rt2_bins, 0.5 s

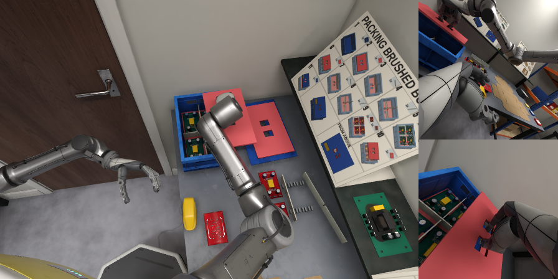R 738 -230 954, 14 -23 -96, 90 43 3, 9, tips 15 32 134, 17 67 136, 7 48 68, -11 47 60. L 370 -23 953, -78 -59 -20, -60 80 0, 81, tips 11 -2 134, 24 -100 135, 6 -99 135, -11 -100 132. Base. Camera 187 -297 1766, 47 12 -88, 25 -97 0

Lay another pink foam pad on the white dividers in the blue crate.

0 104 190 122 128 127 126 255 128 128 128 128 128 128 128 128 128 128 128 128 128 129 128 128 128 128 55 128 128 128 128 128 128 128 128 128 128 128 128 128 128 128
